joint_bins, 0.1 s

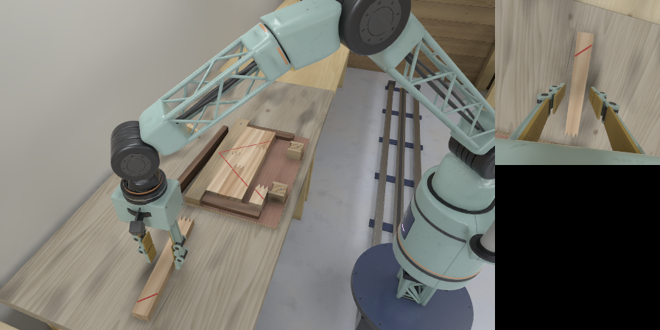R joints -37 47 75 0 58 -59, 774 552 51, 0 0 -100, 100 10 0, 65. Torso joints 10. Base. Camera 412 946 786, 25 -71 -66, -94 -34 0

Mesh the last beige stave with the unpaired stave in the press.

128 129 128 128 127 128 94 128 128 128 128
